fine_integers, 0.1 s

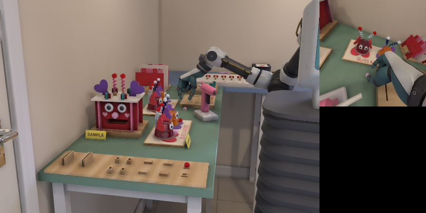R 532 -377 65, 2 26 -97, 100 -8 0, 14, tips 15 27 124, 15 67 126, 7 44 74, -10 40 66, -21 39 59. Base. Camera 84 1068 434, 36 -90 -27, -93 -37 0
53213,-37696,6482,-21719,-19984,-2834,1393,1528,2658,12420,1496,6749,12566,661,4353,7392,-1017,4017,6593,-2133,3908,5937,0,0,0

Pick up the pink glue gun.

53224,-37693,6471,-21714,-19980,-2837,1858,1528,2259,12520,1496,7349,12666,561,4354,7792,-1017,4017,6693,-2101,3905,5937,-8,5,0
